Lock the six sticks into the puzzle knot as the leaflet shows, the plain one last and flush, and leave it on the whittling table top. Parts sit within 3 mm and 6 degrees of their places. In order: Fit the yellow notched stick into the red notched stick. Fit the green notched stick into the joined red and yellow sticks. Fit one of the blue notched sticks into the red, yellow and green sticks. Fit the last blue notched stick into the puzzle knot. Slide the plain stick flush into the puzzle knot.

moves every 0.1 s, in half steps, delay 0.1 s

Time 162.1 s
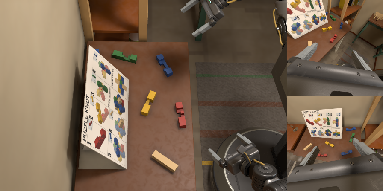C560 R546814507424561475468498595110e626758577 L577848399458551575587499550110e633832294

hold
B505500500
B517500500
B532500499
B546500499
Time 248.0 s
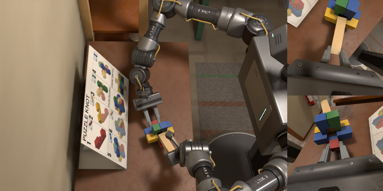C560 R518898439530554422407499464027e527829543 L535888403481592535589501545026e559795325

L490502500500514500500
L490502502500512500500
L492502506
L494502508
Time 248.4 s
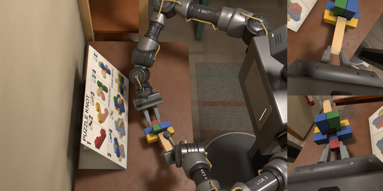C560 R518898439530554422407500464027e527829543 L533888403485592537593501537026e559796324

L496500508
L498498504
L498496502
L500496500502500500500
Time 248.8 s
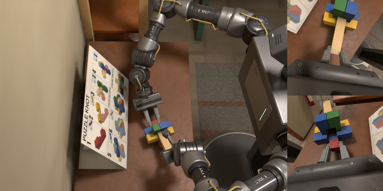C560 R518898439530554422407500464027e527829543 L532888404485592536593500537026e558796325

L500500502506500502500
L498504502510500504500
L498506504512500505500e509518480
L498508504514500505500
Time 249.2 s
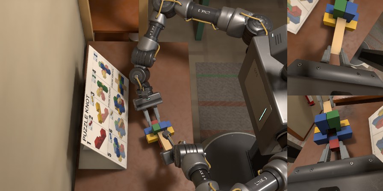C560 R518898439530554421407500464027e527829543 L532888405484590540593500537026e558798324

L498508506514502505500
L496506508510502504500
L494502510506502502500
L493502512504502502500
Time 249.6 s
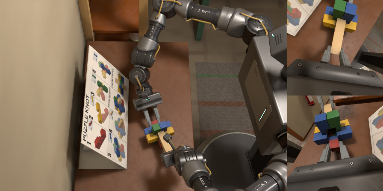C560 R518898439530554421407500464027e527829543 L532890406482587546593500537026e560802320

L493502512504502502500
L495502512504502502500
L494502510
L494502510
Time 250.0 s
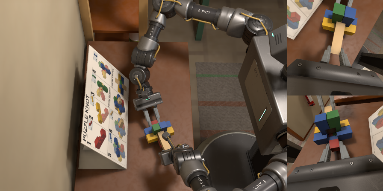C560 R518898439530554421407500464027e527829543 L530891408481586548593500536026e559804321

L497500512
L497500512
L497500512
L494500510
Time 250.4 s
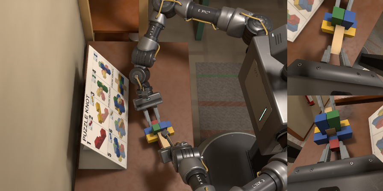C560 R518898439530554421407500464027e527829543 L529891411481586548593501535026e557804323

L496500510
L496500510502500500500
L495500512
L495500512
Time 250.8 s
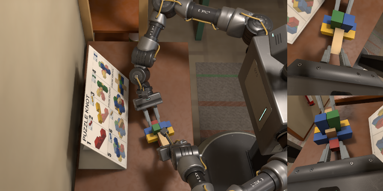C560 R518898439530554421407500464027e527829543 L529891413481586548593500536026e556804325

L495500512
L495500512
L496500508
L498500504
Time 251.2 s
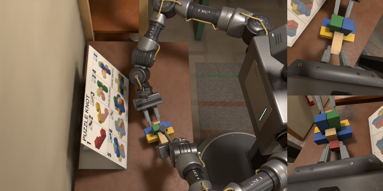C560 R518898439530554421407500464027e527829543 L528891415481586548593500536026e555805327

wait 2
R498506500502500502515
R498506500502500502511 L498500502
R498504500 L496500502
R500502500 L496500504
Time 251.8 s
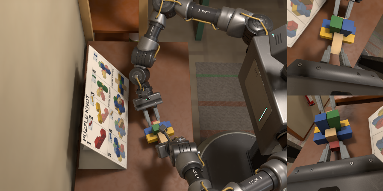C560 R518898439530554422407499464035e527829543 L527891416481585548593500536026e554805327

L496500504
L498500506
L498500508
L496500510
